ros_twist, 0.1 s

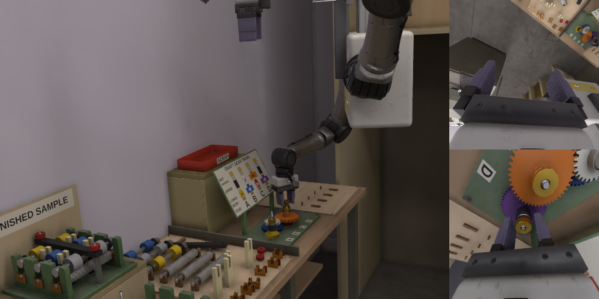R 314 -227 76, 0 0 -100, 81 59 0, 36. L 327 461 729, 0 0 -100, 0 -100 0, 94. Base. Camera 173 1678 756, 18 -95 -23, -98 -17 -7

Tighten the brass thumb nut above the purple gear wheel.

right_twist: {linear: {x: 0.001, y: -0.002, z: -0.003}, angular: {x: 0.07, y: 0.01, z: 0.13}}
right_gripper: {position: 0.036}
left_twist: {linear: {x: 0.000, y: 0.000, z: 0.000}, angular: {x: 0.00, y: 0.00, z: 0.00}}
left_gripper: {position: 0.094}
cmd_vel: {linear: {x: 0.000, y: 0.000}, angular: {z: 0.00}}
